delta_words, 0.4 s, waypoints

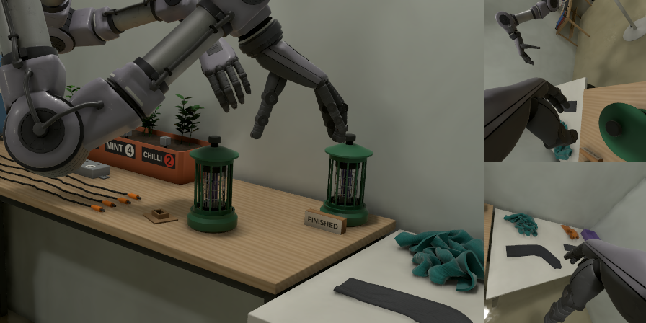R 88 222 1034, 0 100 0, 99 0 12, 96, tips 15 -12 123, 26 105 124, 5 106 125, -16 106 122, -40 102 103. L -22 268 1525, 42 91 4, -11 1 99, 42, tips 15 -18 124, 23 -75 125, 5 -75 125, -13 -76 121, -34 -76 109. Base. Camera 1362, 1 25 97, 100 -4 0

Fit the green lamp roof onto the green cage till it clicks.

done
